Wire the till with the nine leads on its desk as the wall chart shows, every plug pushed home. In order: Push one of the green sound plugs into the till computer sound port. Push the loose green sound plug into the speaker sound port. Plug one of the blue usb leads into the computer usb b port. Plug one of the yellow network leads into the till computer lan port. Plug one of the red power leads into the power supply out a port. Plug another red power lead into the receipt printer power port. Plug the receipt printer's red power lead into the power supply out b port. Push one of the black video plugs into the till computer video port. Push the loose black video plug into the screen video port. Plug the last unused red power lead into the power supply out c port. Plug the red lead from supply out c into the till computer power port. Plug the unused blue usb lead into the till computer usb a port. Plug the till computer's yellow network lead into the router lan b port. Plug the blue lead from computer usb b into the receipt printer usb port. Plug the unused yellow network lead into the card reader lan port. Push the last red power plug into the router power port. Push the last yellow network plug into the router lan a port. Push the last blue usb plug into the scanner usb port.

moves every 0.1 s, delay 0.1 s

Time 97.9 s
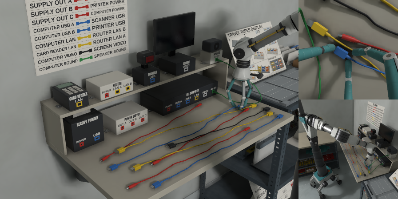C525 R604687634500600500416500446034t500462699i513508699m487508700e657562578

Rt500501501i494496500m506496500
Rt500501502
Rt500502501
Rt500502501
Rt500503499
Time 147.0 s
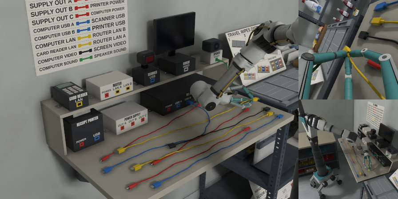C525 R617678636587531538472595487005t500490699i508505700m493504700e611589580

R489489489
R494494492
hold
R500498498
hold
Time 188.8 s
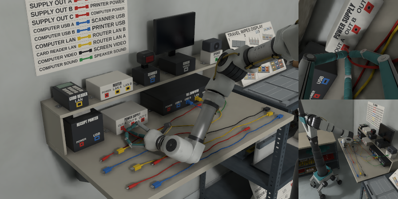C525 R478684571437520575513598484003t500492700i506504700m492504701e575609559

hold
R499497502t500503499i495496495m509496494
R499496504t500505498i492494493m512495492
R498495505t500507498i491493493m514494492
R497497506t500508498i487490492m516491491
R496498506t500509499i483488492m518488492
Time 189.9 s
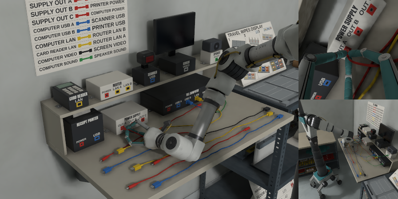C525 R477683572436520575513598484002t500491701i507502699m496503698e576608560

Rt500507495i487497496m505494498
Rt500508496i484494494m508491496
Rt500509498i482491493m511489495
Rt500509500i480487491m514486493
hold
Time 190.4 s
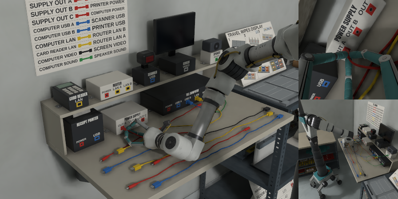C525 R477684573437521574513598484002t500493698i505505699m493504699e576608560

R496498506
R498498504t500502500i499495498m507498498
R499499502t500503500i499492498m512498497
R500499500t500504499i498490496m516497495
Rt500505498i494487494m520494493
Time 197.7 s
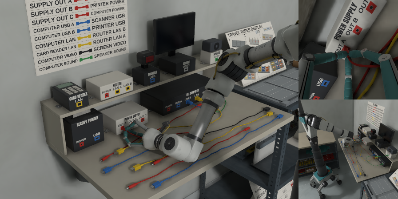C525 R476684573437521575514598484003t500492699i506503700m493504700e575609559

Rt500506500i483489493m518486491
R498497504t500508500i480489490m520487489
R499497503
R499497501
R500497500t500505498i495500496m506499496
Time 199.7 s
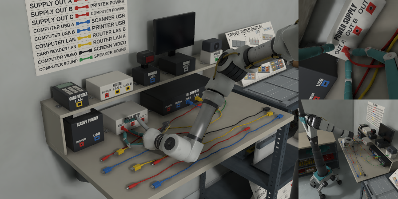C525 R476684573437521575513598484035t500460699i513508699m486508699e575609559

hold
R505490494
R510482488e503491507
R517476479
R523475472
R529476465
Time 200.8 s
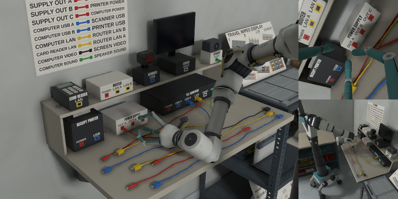C525 R493670553437521575514598484035t500460699i513508699m487508699e582608563

R533477461e523527491
R529480466e523527490
R524484473e521524490
R517488479e518520491
R510492487
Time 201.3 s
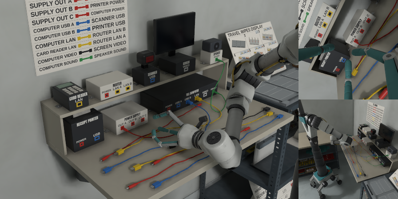C525 R507660537437521575514598484035t500460699i513508699m487508699e590619559

hold
hold
R501499499
hold
hold
hold
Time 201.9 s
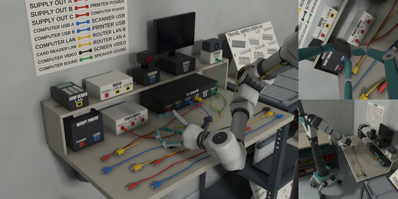C525 R509659534437520575513598484035t500460699i513508699m487508699e593623557

hold
R498499498500499500500
R494498497500498501500
R488498495500496501500
R482497492500493502500e501498502
R477496490500491502500e501497503
R473495488501488502500e501496504
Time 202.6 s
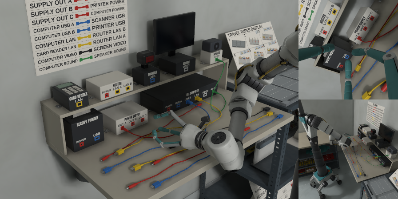C525 R504658532432519571513598485035t500460699i513508699m487508699e592622557

R468493486502486502500e499494505
R464492483502484503500e498493505
R460490480503482503500e497492506
R458489476504480503500e497491506
R457488473506478502500e497490507
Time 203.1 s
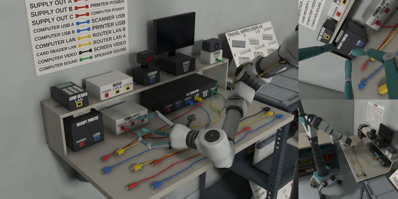C525 R489656525419515557512599490035t500460699i513508699m487508699e591620558

R457487469507476502500e496489507
R458487465508474502500e495488508
R459488461509472501500e495487508
R461488458509471500500e494486508
R464489455510470499500e492485507
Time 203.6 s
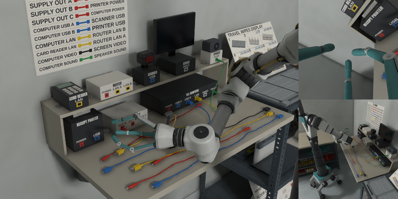C525 R469650510404508527510599505035t500460699i513508699m487508699e588617560

R469492453511470498500e490484507
R473495452512469497500e488483506
R478498453512469496500e487482506
R483501455513469494500e486481505
R489505458513470492500e485480505
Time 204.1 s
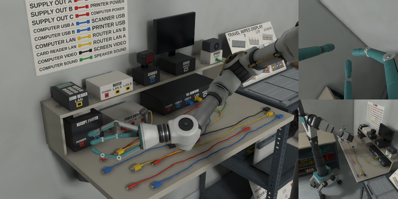C525 R454648485403511480506596527035t500460699i513508699m487508699e581609562

R494508463514471490500e485480504
R499511469514472488500
R504513476515474485500
R509514484514476483500e485479502
R514514490514479481500e487482501
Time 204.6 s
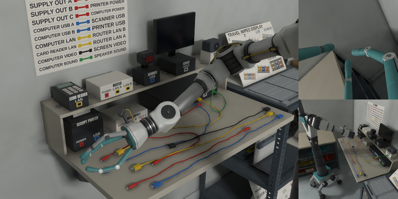C525 R453654470420531449505588547035t500460699i513508699m487508699e574602562

R518515497514482479500e489486500
R520515505514487478500e487484499
R521513512514490476500e487482499
R522512518515494476500e488482499
R521508525516497476500e487482498
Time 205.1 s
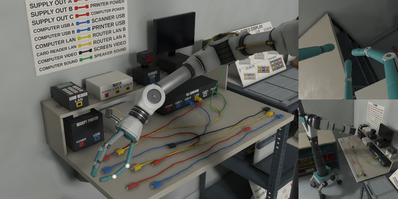C525 R463663470452566443518572567035t500460699i513508699m487508699e567592563

R520506530517501477500e488482498
R519502534517504478500e488481498
R518499536517505480500e489482498
R516496537517507482500e490483498
R514493537517508484500e491486497
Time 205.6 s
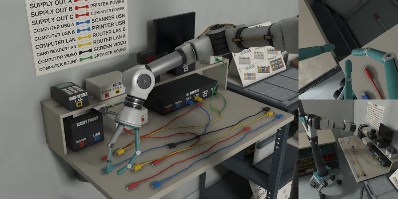C525 R472667484474588460538547579035t500460699i513508699m487508699e563585562

R513491535516508486500e492487497
R511489532515508488500e494488498
R510490529513508490500e494489498
R508490525512507492500e496490499
R507490520510506494500e497493499
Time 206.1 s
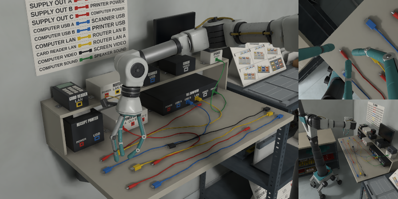C525 R479665502490598483555520581035t500460699i513508699m487508699e560580561

R506492515508505495500
R504493509505504497500
R503496505503502498500
hold
hold
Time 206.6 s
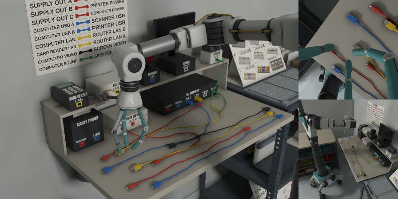C525 R481662509496600494562507578035t500460699i513508699m487508699e559577561

hold
R493504508
R484511519
R472519532
R464525541501500500500
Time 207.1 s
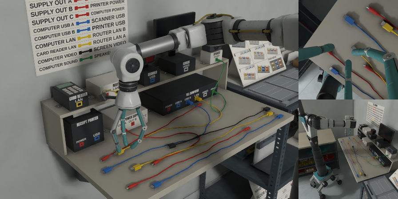C525 R478664514496600494562507578035t500460699i513508699m487508699e557578559

R461526545
R463526543
R471524535
R479523525
R488523514
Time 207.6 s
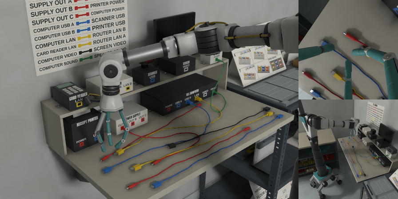C525 R463676532497600495562506578035t500460699i513508699m487508699e550584551

R494521506
R498514501
hold
R501501499
hold
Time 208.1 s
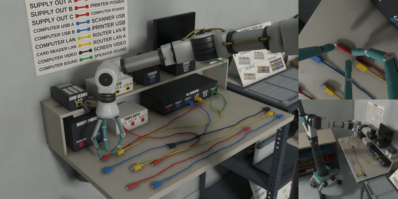C525 R460683535496600495562506578035t500460699i513508699m487508699e549587548

hold
R500503498501501500500
R499507498
R499509497
R500507498500501500500
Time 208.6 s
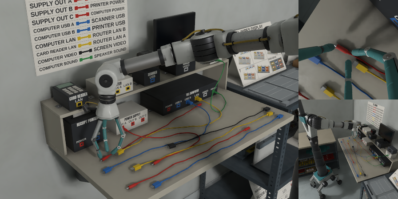C525 R460685535496600496562505578035t500460699i513508699m487508699e549588547

R501506498
R502504499
R501503499
R501501499
Rt500500501
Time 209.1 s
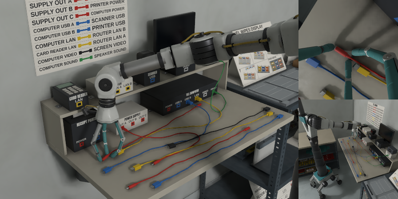C525 R460688535496600496563506577035t500460699i513508699m487508699e548589546

hold
Rt500499501
hold
Ri498499500m502499500
Rt500501499i494497500m506496500
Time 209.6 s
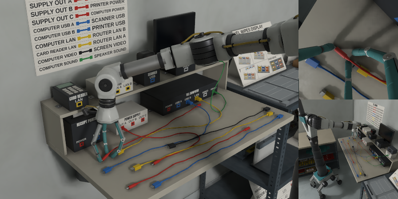C525 R460688535496600496563506577035t500459700i513508699m487508699e548589546

Rt500502498
Rt500503498
Ri499499500
hold
Rt500500501
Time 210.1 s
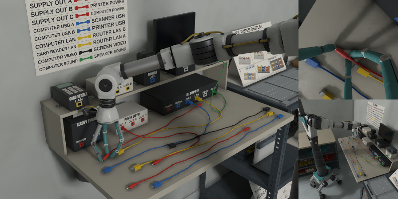C525 R460688535496600496563506577025t500461698i508505699m493504699e548589546

Rt500498503i500499501
Rt500497504
Rt500496503i499499501
Rt500498500i500499500
Rt500501498
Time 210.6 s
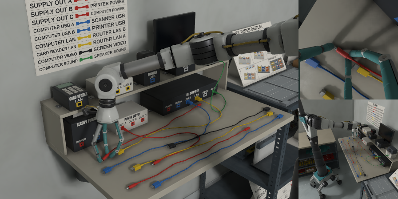C525 R460688535496600496563506577027t500458702i507504700m493504699e548589546

Ri500499499
Rt500502498i501500499
Ri501501499
Rt500502499i502501499
R502497500497500503500t500501500i500501500m500500501
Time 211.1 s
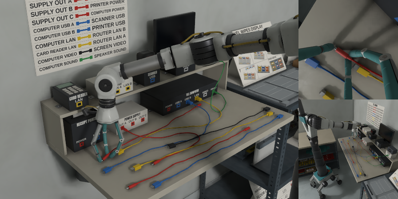C525 R460688535496600496563506577026t500459699i508504699m493504699e548589545

R503497500493501506500
R505497502488502510500i499500501
R505497502485503513500
R505497503483503514500m500500499
R505497502482503515500
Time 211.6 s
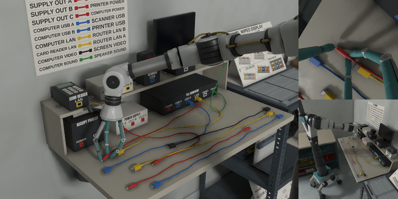C525 R460687535486598484563521575026t500460699i508505699m492504700e556592553

R505497502482503515500
R506498502483503516500
R505498502483503516500
R506499502483503516500
R505499501483503516500
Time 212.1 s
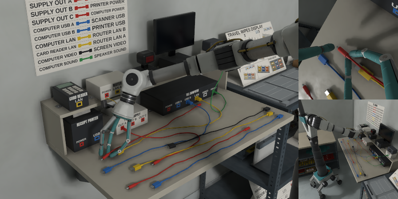C525 R461686534464585461558553562026t500460699i508505700m492504699e574602562

R505500501483503517500
R505500500483503517500
R505501501484503517500
R504501501484504517500
R504501500485504516500
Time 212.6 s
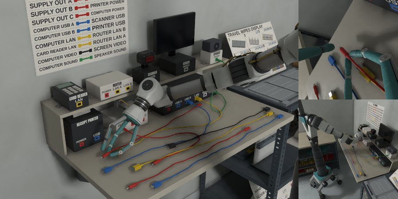C525 R461685534442558443542581541026t500460699i508505700m492504699e589619558

hold
R502499499495501505500
hold
hold
hold
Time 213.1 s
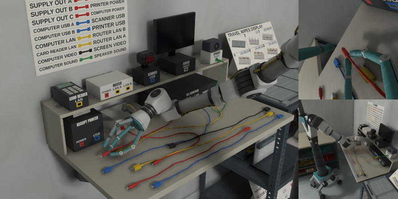C525 R461684534434544439532590530026t500460699i508505700m492504699e592625555

R502499500497500504500
R503498501493500509500
R504498502489500512500
R505498502489501512500
R503498501492501509500
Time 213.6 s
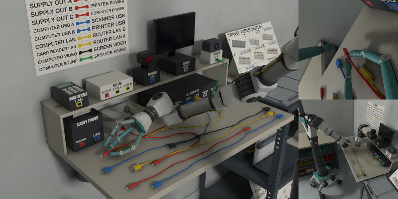C525 R462683535431534436525594524026t500460699i508505700m492504699e591628551

hold
hold
R501498499
hold
hold
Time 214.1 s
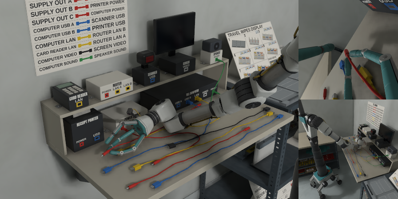C525 R462683535429524434518597517026t500460699i508505700m492504699e590631547

hold
Rt500502500
Rt500505502
hold
Rt500506501
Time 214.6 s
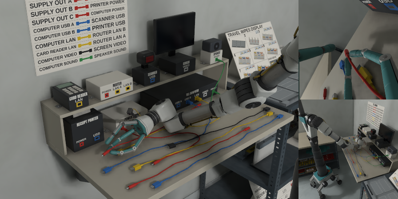C525 R462683535429524434518597517023t500464701i508505700m492504699e590631547

Rt500508500
Rt500509500
Rt500508500
Rt500509499
Rt500509499
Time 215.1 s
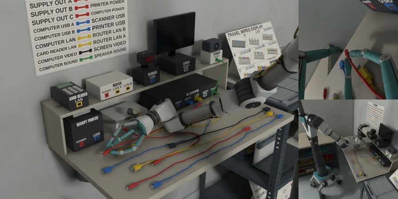C525 R462683535429524434518597517015t500477701i508505700m492504699e590631547

Rt500509499
Rt500508499
hold
Rt500503500
hold
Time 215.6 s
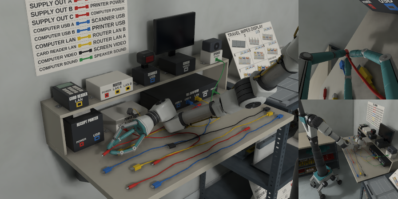C525 R462683535429524434518597517007t500488699i508505700m492504699e590631547

Rt500503500i498498500m502499500
hold
hold
Rt500502500i496498499m504498500
Rt500503500i495497499m505497500
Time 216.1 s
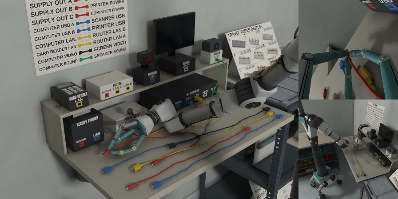C525 R462683535429524434518597517005t500490700i507504700m493504700e590631547

Rt500505499i494497498m507497499
Ri493496497m507496497
Rt500506497i492496496m508496496
Rm506496497
hold
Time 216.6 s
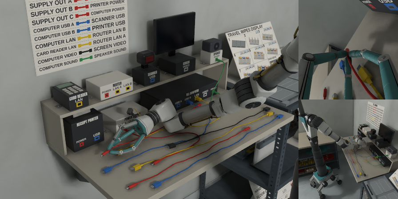C525 R462683535429524434518597517003t500491699i506504700m494504700e590631547

hold
R502491499
R504483501
R509478506
R514478509
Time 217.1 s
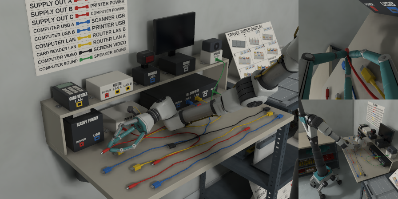C525 R463678536429524434518597517003t500491699i506504700m494504700e593630550

R515483511
R513488509500499500500
R508493505
hold
hold
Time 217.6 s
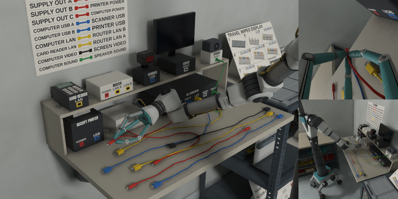C525 R468674540429524434518597517003t500491699i506504700m493504700e598628554

hold
R499499496500505500500
R496499495500510500500
R494500492500515500500
R492498492500519501500
R491499490500521501500
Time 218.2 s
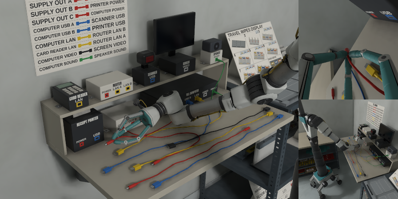C525 R466674539422525443520597514003t500491699i506504700m493504700e606632552

R490499491500523501500
R489499490500523501500
R489500490500523501500
R489499490500522501500
R489499490500522501500
